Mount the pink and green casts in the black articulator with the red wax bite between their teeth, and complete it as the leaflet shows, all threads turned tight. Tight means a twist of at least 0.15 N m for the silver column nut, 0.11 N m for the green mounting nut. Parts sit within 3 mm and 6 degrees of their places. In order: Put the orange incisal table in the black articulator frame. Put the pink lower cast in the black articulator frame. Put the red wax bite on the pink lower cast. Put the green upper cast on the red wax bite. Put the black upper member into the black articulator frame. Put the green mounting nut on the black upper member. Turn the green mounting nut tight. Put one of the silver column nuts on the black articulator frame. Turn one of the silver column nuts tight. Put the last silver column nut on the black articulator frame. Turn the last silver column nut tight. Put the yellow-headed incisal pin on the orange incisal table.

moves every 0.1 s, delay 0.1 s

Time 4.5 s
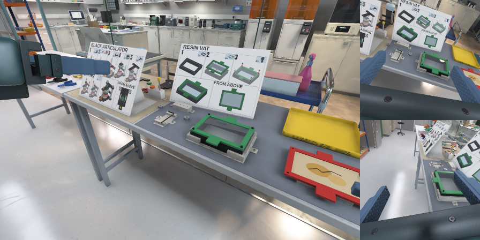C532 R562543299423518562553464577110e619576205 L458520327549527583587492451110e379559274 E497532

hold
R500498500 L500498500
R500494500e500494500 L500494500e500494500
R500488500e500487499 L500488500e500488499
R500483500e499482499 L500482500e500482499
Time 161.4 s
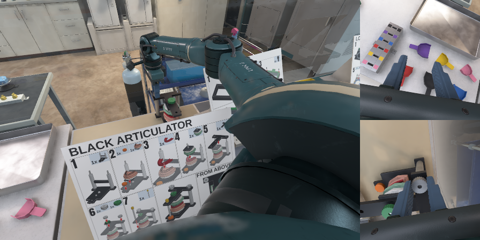C543 R472610407500600500478500598024e525544354 L338572242461571558583500556043e396540145 E451543

R498500501500553500500
R498500501500553500500
R498500501500552500500
R498500501500553500500
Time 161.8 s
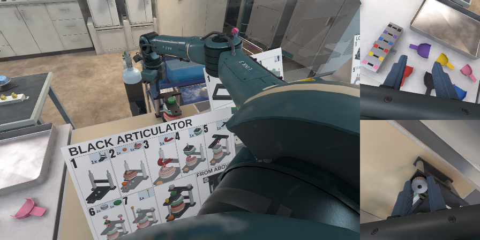C543 R472609407501600500553500585024e524544354 L338571242461571559583500556043e396540145 E451543

R498500501500553500500
R499500502500553500500
R499500502500553500500
R500500501500553500500
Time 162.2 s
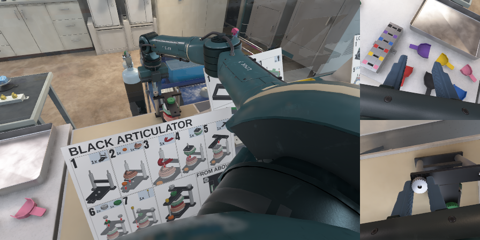C543 R472609407501600499598500522024e524544354 L338571242461571559583500556043e396540145 E451543

R501500501501553500500
R501500501500553500500
R501500501500553500500e501497500
R501500501500553499500
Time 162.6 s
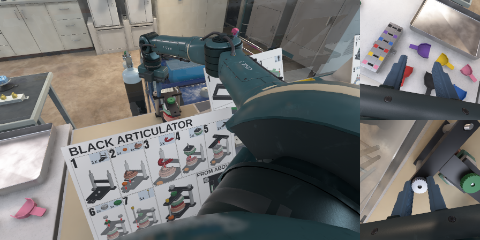C543 R472610407500600500584500446024e525544354 L338572242461571559583500556043e396540145 E451543

R502500501500553499500
R502500500499553499500
R503500500499553499500
R502500500499553499500
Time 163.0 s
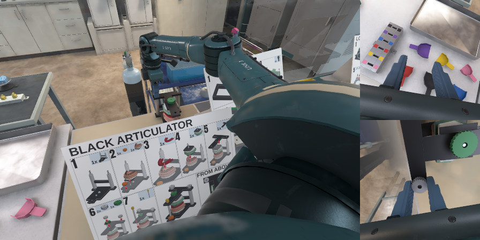C543 R472610407500600500522500402024e524544354 L338572242461571558583500556043e396540144 E451543

R503500499499553499500
R502501499499550499500
R502501498499532500500
hold
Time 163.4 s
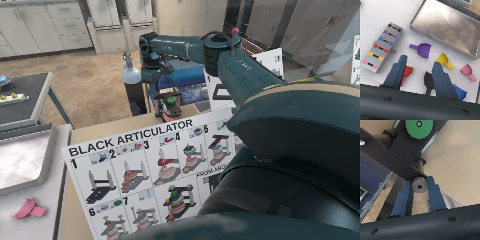C543 R472610407500600501457501410024e524544354 L338572242461571558583500556043e396540144 E451543

hold
R502501498499500499500
hold
hold
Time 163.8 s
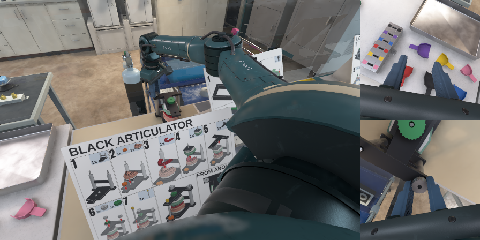C543 R472610407500600501455501410024e524544354 L338572242461571558583500556043e396540144 E451543

R500500500500500500500
hold
hold
hold
R501499500500500500510
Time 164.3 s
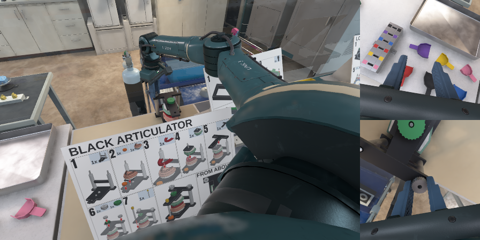C543 R471610407500600501455501411024e524544354 L338572242461571558583500556043e396540145 E451543

R501499500500500500507
hold
hold
R499501499500498500500
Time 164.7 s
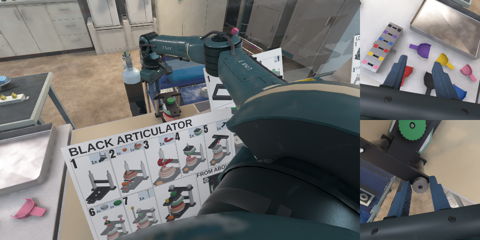C543 R472609407500600501455501411031e524544354 L338572242461571558583500556043e396540145 E451543

R501501499499481500500
R502501499499459499500
R502500499500447500500
R500500499500445500500
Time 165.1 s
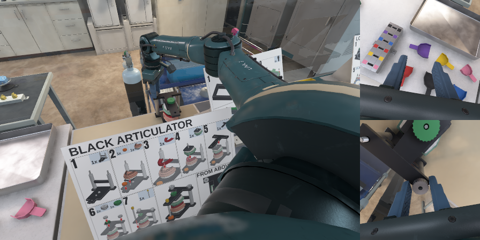C543 R472610407500600500494500400031e524544354 L338572242461571558583500556043e396540144 E451543

R500500500501445500500
R499500500501445500500
R500500500500445500500
R500500500500444500500
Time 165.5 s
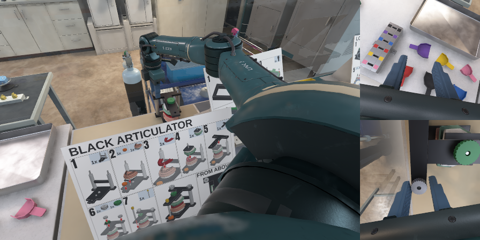C543 R472610407500600500568500427031e524544354 L338572242461571558583500556043e396540145 E451543

R500501500500444501500
R500501500500445501500
R500500501501445500500
R500500500501445500500
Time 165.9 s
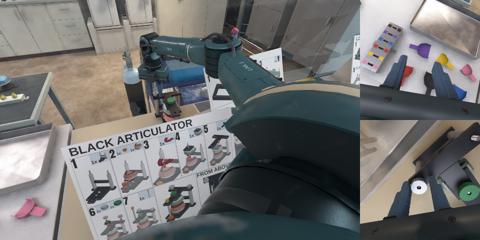C543 R472610407500600500600500501031e524545354 L338572242461571558583500556043e396540145 E451543

R500500500500445500500
R500500500500445500500
R499500500500444501500
R500500500500445501500
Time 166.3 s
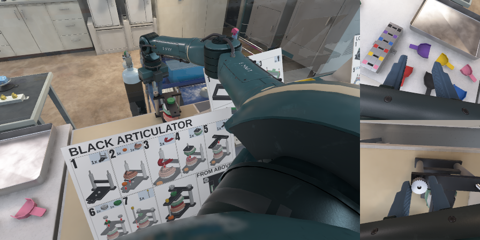C543 R472610407500600500567500574031e524545354 L338572242461571558583500556043e396540144 E451543

R501500500501445500500
R500500500501445500500
R499500500500445500500
R500500500500444500500e499497500
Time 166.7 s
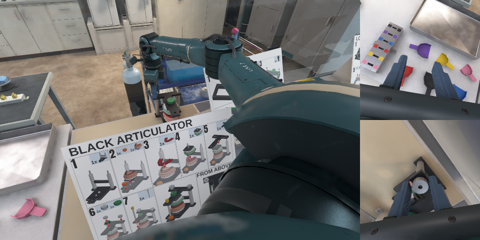C543 R472610407500600500492500600031e524546354 L338572242461571558583500556043e396540145 E451543

R500500499500444500500
R500499500500445501500
R500500500500445501500
R501500500501445500500
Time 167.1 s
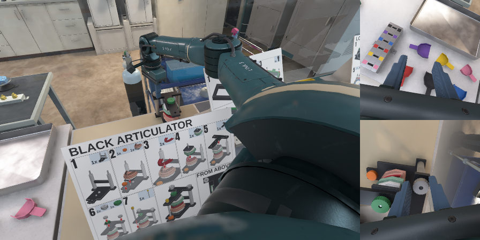C543 R472610407500600500421500561031e525545354 L338572242461571558583500556043e396540145 E451543

R500500500501445500500
R500500500500445500500
R500500500500445500500
R500500500500446500500
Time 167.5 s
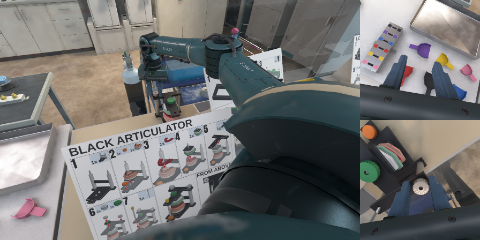C543 R472610407500600500401500484031e525545354 L338572242461571558583500556043e396540145 E451543

R500500500500463500500
R500500500500485500500
hold
R500500500500500500488
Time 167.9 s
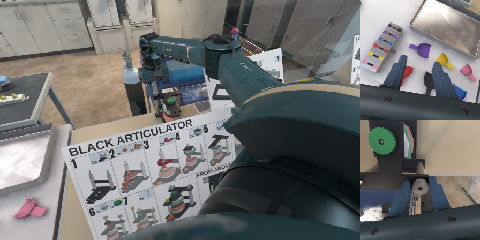C543 R472610407500600500417500444031e525546354 L338572242461571558583500556043e396540145 E451543

hold
hold
hold
R500500500500502500500
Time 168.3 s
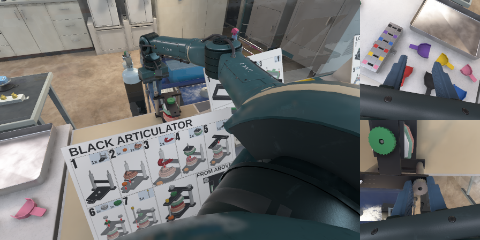C543 R472610407500600500417500444024e525546354 L338572242461571558583500556043e396540145 E451543

R500500500500519500500
R500500500500540500500
R500500500500552500500
R501500500500555499500
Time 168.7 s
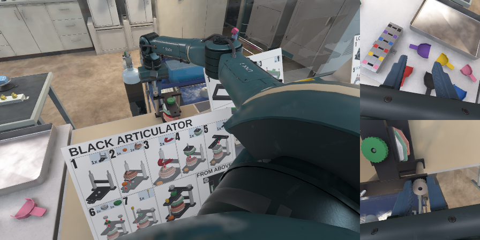C543 R472610407500600500402500480023e525546354 L338572242461571558583500556043e396540145 E451543

R501500500499555499500
R501500500499555500500
R501500500500555500500e500496501
R501500500499556499500
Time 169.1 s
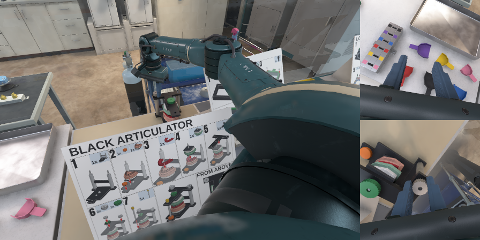C543 R472610407500600500418500558023e525545354 L338572242461571558583500556043e396540144 E451543

R501500500499556499500
R502500500500555499500
R502500500500555500500
R502500499499555500500
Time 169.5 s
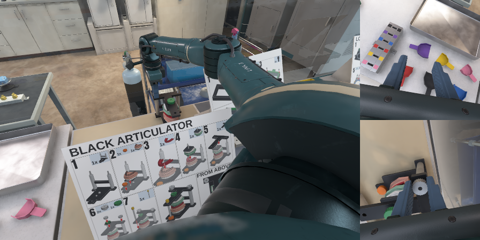C543 R472610407500600500487500599023e525545354 L338572242461571558583500556043e396540144 E451543

R502501499499556499500
R502501499499556499500
R502501499499555499500
R502500498499555500500
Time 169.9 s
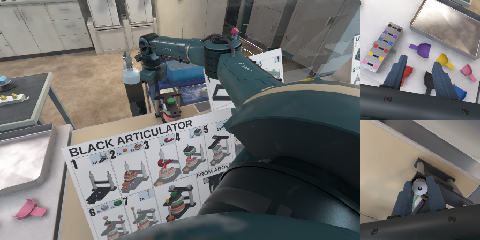C543 R472610407500600501564499577023e524545354 L338572242461571558583500556043e396540144 E451543

R502500498499555500500
R502501498498555500500
R501501498498556500500
R501501498499556500500
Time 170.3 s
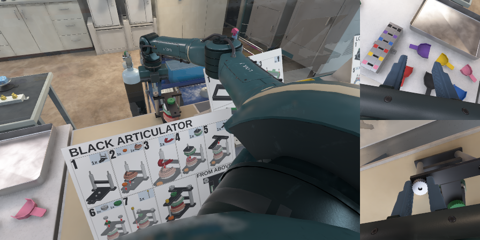C543 R472610408500600501600500506023e525546354 L338572242461571558583500556043e396540144 E451543

R501501498499555500500e500496501
R501500498499555500500
R501500498499555500500
R501500498499555500500
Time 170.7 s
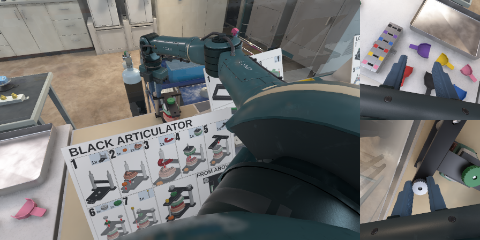C543 R472610407500600501572501430023e525544354 L338572242461571558583500556043e396540144 E451543

R500500498499555500500
R500500498499555500500
R500500498498555500500
R500500499498554500500
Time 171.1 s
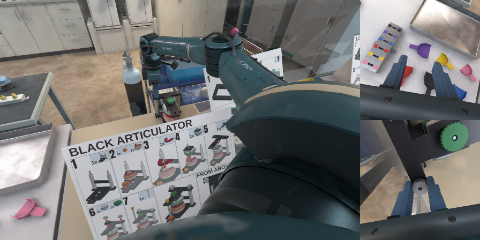C543 R472610407500600501498501400023e525544354 L338572242461571558583500556043e396540144 E451543

R500500499499537500500
R500500499500515500500
hold
hold
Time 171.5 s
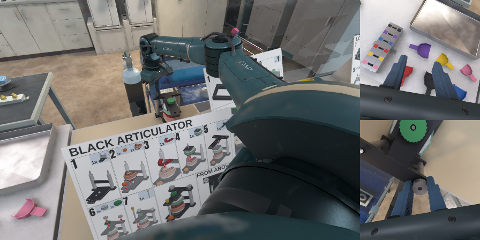C543 R472610407500600501456501410023e525544354 L338572242461571558583500556043e396540144 E451543

R500500500499500500510
R500500500499500500507
hold
hold
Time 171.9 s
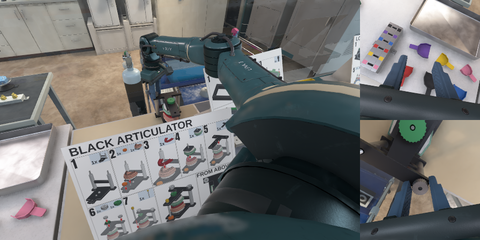C543 R472610407500600500456500410030e524544354 L338572242461571558583500556043e396540145 E451543

R500500500500498500500
R500500500501481500500
R500500500501460500500
R501500500500448500500
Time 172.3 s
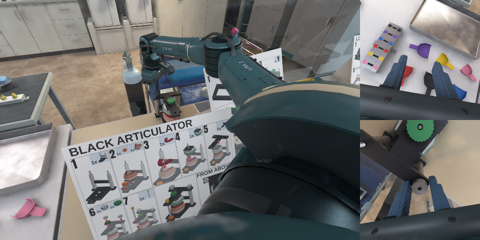C543 R472610407500600500484500401030e525544354 L338572242461571558583500556043e396540145 E451543

R500500500500445500500
R499500500500445501500
R499500500500445501500
R500500500500445500500
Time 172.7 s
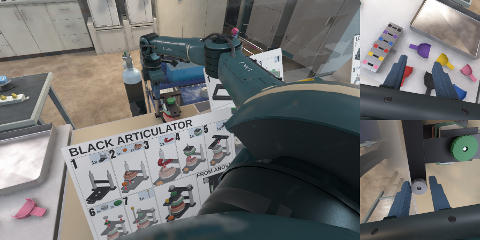C543 R472610407500600500561500421030e524545354 L338572242461571558583500556043e396540145 E451543

R500500500501445500500
R500500500501445500500
R500500501501444500500
R500500500500445501500
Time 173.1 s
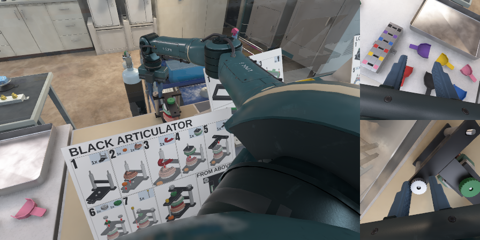C543 R472610407500600500600500491030e524545354 L338572242461571558583500556043e396540145 E451543

R500500500500445501500
R500500500500445500500
R499500500501444500500
R499500500501445500500
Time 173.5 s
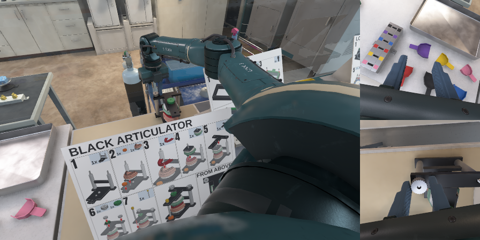C543 R472610407500600500574500567030e524546354 L338572242461571558583500556043e396540144 E451543

R500500500500445500500
R500500500500445500500e499497500
R500500500500444500500
R501500500500444501500
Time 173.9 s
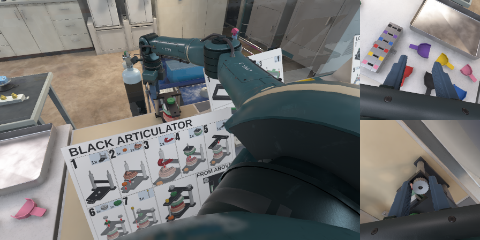C543 R472610407500600500501500600030e524545354 L338572242461571558583500556043e396540145 E451543

R500500499500445501500
R500500500500445500500
R500500500501445500500
R500500500501445500500
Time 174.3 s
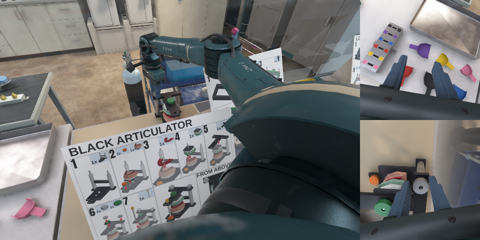C543 R472610407500600500428500569030e525545354 L338572242461571558583500556043e396540145 E451543

R501500500500445500500
R500500500500445500500
R500500500500444500500
R500500500500444500500
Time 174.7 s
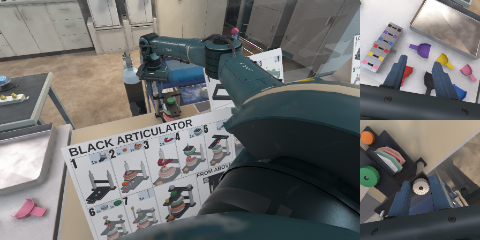C543 R472610407500600500400500494030e525546354 L338572242461571558583500556043e396540145 E451543

R500500500500446500500
R500500500500463500500
R500500500500485500500
hold
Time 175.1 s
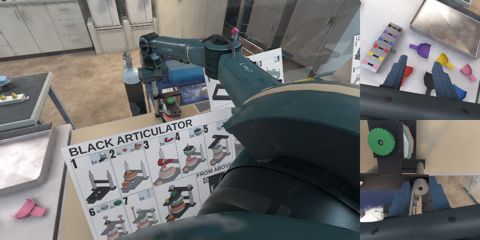C543 R472610407500600500417500443030e525546354 L338572242461571558583500556043e396540145 E451543

R500500500500500500488
hold
hold
hold
